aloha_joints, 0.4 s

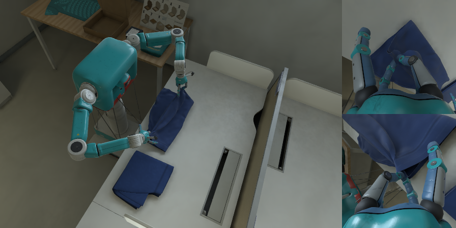R joints 54 77 -53 111 -64 54 -33, 440 -225 100, 6 67 -74, -37 -67 -64, 0, tips 0 5 118, 75 0 122, 0 11 125, -83 0 119. L joints 84 60 -69 110 -97 84 70, 490 203 131, 22 -2 -98, 98 1 22, 0, tips 0 2 122, 76 0 122, 0 -11 121, -75 0 122. Torso joints 334. Base. Camera 776 -820 1392, -18 52 -84, 91 42 7
[1.460, 1.040, -1.201, 1.924, -1.702, 1.469, 1.213, 0.00, 0.000, 0.002, 0.122, 0.076, 0.000, 0.122, 0.000, -0.011, 0.121, -0.075, 0.000, 0.122, 0.934, 1.342, -0.923, 1.944, -1.113, 0.946, -0.580, 0.00, 0.000, 0.005, 0.118, 0.075, 0.000, 0.122, 0.000, 0.011, 0.125, -0.083, 0.000, 0.119, 0.334, 0.000, 0.000, 0.000]

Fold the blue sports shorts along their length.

[1.396, 1.051, -1.226, 2.005, -1.734, 1.447, 1.270, 0.00, 0.000, -0.026, 0.095, 0.076, 0.000, 0.122, 0.000, 0.028, 0.084, -0.075, 0.000, 0.122, 0.873, 1.352, -0.935, 2.006, -1.183, 0.901, -0.683, 0.00, 0.000, 0.026, 0.097, 0.075, 0.000, 0.121, 0.000, -0.032, 0.079, -0.085, 0.000, 0.117, 0.334, 0.000, 0.000, 0.000]
